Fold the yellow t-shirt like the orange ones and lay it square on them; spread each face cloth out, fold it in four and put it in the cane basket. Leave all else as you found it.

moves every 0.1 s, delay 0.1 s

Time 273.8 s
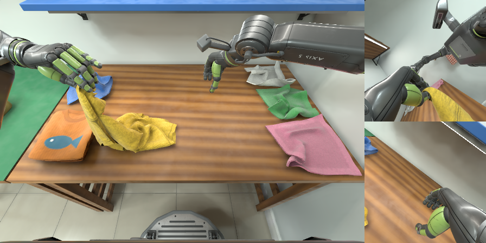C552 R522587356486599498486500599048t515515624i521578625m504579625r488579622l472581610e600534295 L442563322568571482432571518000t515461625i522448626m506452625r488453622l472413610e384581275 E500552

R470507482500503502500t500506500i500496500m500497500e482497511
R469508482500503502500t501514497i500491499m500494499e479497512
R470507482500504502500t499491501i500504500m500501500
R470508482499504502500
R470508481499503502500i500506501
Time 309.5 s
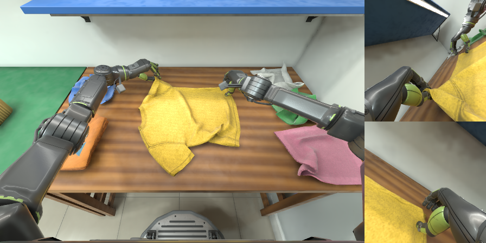C552 R549616385489592537499463593040t515519624i521575625m504574625r487575621l473577609e607572288 L471612398557575534436567462000t515460625i522448626m506452624r488453622l472413610e424584302 E500552

hold
R500498500
R500498500
R499498501
hold
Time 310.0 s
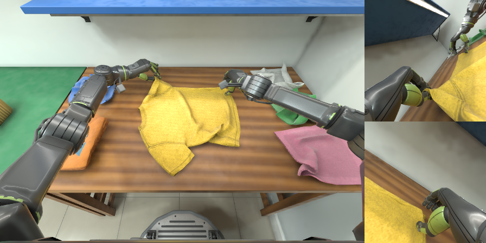C552 R549616386489592537499463593040t515519624i521575625m504574625r487575621l473577609e607572288 L471612398557575534436567462000t515460625i522448626m506452624r488453622l472413610e424584302 E500552

R499498500
R500498500
R500498501
hold
hold
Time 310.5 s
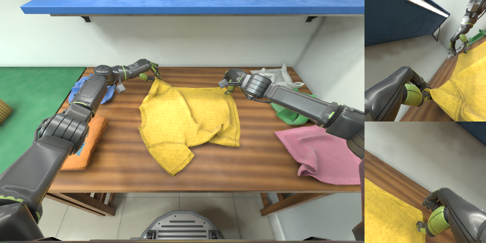C552 R549616386489592537499463593040t515519624i521575625m504574625r487575621l473577609e606572289 L471612398557575534436567462000t515460625i522448626m506452624r488453622l472413610e424584302 E500552

hold
R502489498501501500500
R503479497501501499500
R503472494500501499500
R502472490499501498500
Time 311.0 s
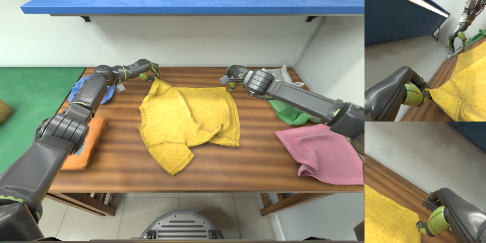C552 R550610386490592538499462593040t515519624i521575625m504574625r487575621l473577609e607570288 L471612398557575534436567462000t515460625i522448626m506452624r488453622l472413610e424584302 E500552

R501479483498501498500
R498486475496501499500
R496490467493500499500
R495491461491500499500
R494494457489500499500
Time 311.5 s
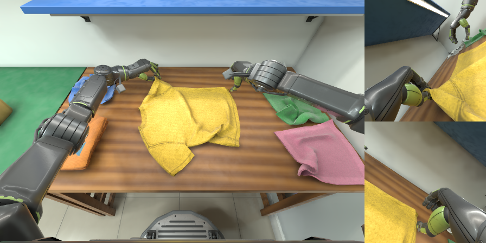C552 R549601373493595530500470595040t515519624i521575625m504574625r487575621l473577609e612564285 L471612398557575534436567462000t515460625i522448626m506452624r488453622l472413610e424584302 E500552

R493495455489500499500e508488493
R493497456490500498500
R494498458491500498500
R494501461492500499500
R494502463493501499500
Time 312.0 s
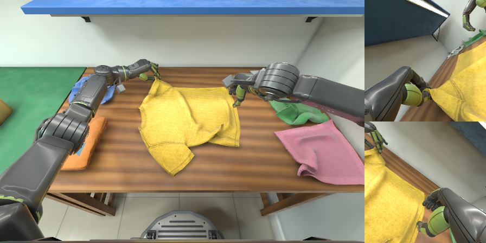C552 R546600350495599513500487599040t515519624i521575625m504574625r487575621l473577609e616560281 L471612398557575534436567462000t515460625i522448626m506452624r488453622l472413610e424584302 E500552

R493505463493500498500
R493507463493500498500
R493509463494500499500
R493510463494500499500
R493511466495500498500
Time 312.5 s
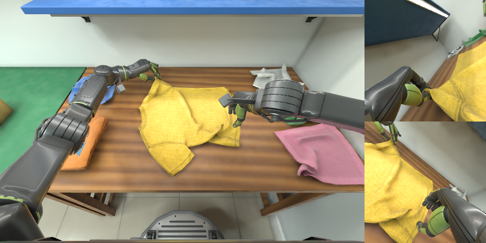C552 R543604329498600502500498600040t515519624i521575625m504574625r487575621l473577609e618560279 L471612398557575534436567462000t515460625i522448626m506452624r488453622l472413610e425584302 E500552

R494510472496500498500
R495508479497500499500
R496506485498500499500
R498503492
R499500497
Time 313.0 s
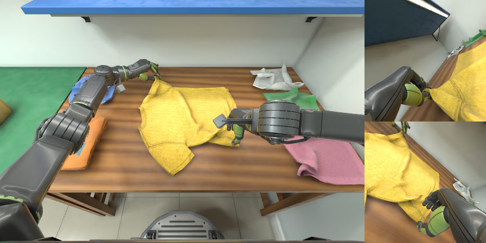C552 R541609317500600496500504600040t515519624i521575625m504574625r487575621l473577609e617562280 L471612398557575534436567462000t515460625i522448626m506452624r488453622l472413610e425584302 E500552

hold
hold
R500501500t500504500i500496500m500497500r500497500l500496500
R501503502t501510499
R502506503t500503500m500497500
R502508503t501512497i500495499m500496499
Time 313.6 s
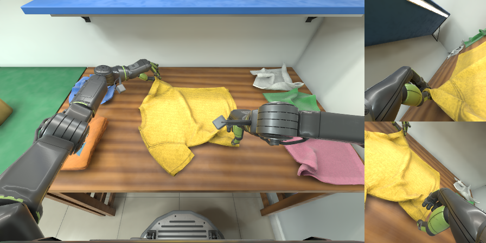C552 R541610318500600496500504600032t515525624i521571625m504572625r487572621l473574609e617562280 L471612398557575534436567462000t515460625i522448626m506452624r488453622l472413610e425584302 E500552

R502508503t499497500i500500501m500499500
R501506503i500501501
R501504502
R500503501m500501500
R500501500500500500500
